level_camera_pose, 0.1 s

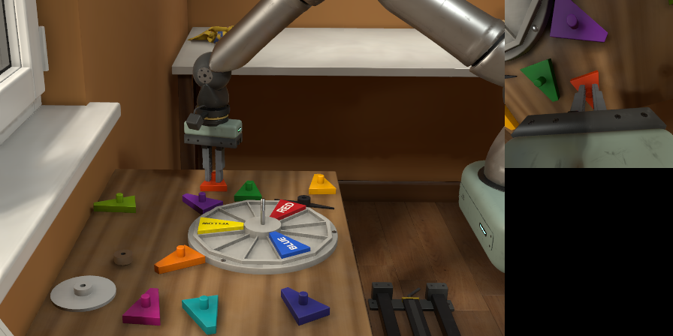R -79 577 1424, 0 100 0, -96 0 28, 13. Base. Camera 603, 0 37 93, 100 0 0
R480644606500600500404500528013 B500500500

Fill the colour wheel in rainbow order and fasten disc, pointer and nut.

R480645606500600500404500528000
